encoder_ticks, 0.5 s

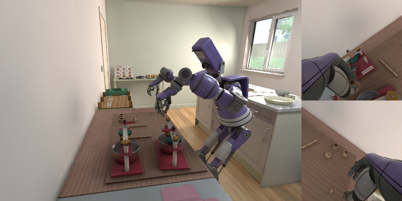R joints 100 56 -51 116 61 -92 49, 531 -222 192, 0 1 -100, 100 0 0, 38, tips 15 20 124, 24 73 125, 6 73 126, -10 40 66. L joints 111 61 -54 87 71 -84 21, 591 363 244, 0 -1 -100, -100 0 0, 11, tips 15 -34 124, 24 -60 126, 6 -59 125, -10 -43 56. Torso joints 406. Base. Camera 800 1172 542, -17 -95 -28, -99 17 0
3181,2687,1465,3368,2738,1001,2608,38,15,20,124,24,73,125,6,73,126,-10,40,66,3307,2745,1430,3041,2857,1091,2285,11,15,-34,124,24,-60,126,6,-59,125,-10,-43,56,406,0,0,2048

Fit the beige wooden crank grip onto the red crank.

3184,2686,1466,3368,2739,999,2607,38,15,21,125,24,73,125,6,73,126,-10,41,65,3395,2713,1423,2760,2878,1097,2046,0,17,-52,118,22,-48,122,6,-52,122,-10,-43,56,405,0,0,2048
